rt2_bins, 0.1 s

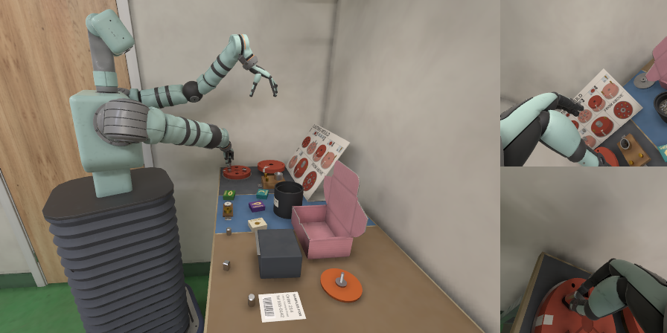R 523 194 58, 0 0 -100, 82 58 0, 1, tips 13 29 104, 14 48 106, 5 38 53. L 563 -78 442, 0 0 -100, -94 34 0, 81, tips 13 10 103, 18 -89 104, 3 -90 105. Base. Camera 29 -917 509, 46 81 -36, 87 -49 0

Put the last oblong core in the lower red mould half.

0 128 128 127 126 127 124 253 128 128 128 128 128 128 128 128 128 128 128 128 128 128 128 0 128 128 128 128 128 128 128 128 128 128 128 128
